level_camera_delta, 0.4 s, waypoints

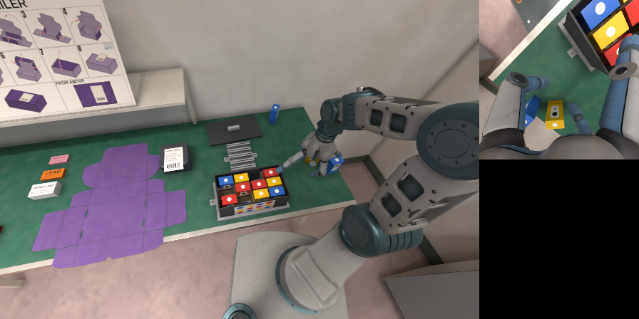R 259 613 393, -1 100 0, -28 0 96, 57, tips 0 -38 157, 124 0 138, 0 38 157, -123 0 139. Base. Head 6 56. Camera 742, 0 83 56, 100 0 0

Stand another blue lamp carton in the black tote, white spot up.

R633510548500493499501t500499500i500500500m500500500r500500500 B500500500
